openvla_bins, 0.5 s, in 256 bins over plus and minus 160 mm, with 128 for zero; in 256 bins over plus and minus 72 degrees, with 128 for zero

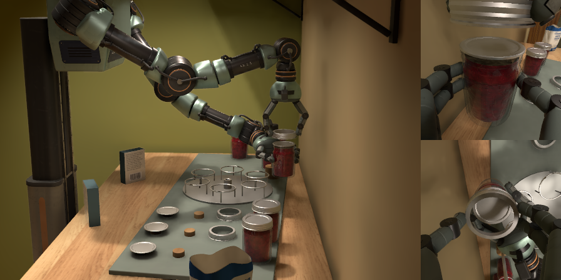R 219 -28 1639, 1 97 22, -99 -2 12, 63, tips 0 -40 145, 12 41 147, -12 40 147. L 216 53 1659, 34 33 -88, -94 9 -33, 61, tips 0 39 145, 12 -39 146, -12 -40 146. Base. Camera 587, -1 -97 -23

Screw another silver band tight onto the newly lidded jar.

128 133 129 128 128 128 98 128 128 128 128 128 128 128 128 128 128 128 128 128 128 128 94 128 128 128 128 128 128 128 128 128 128 128 128
